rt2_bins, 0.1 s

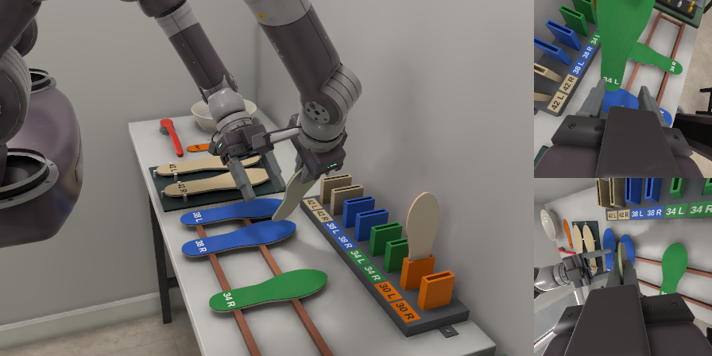R 503 -64 202, 13 58 -80, 18 -81 -56, 9. L 466 44 120, 19 -68 -71, -97 -26 -1, 60. Base. Camera 169 -790 598, 30 84 -46, 94 -34 0

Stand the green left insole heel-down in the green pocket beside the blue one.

0 138 124 137 115 126 123 255 128 128 129 141 131 128 93 128 128 128
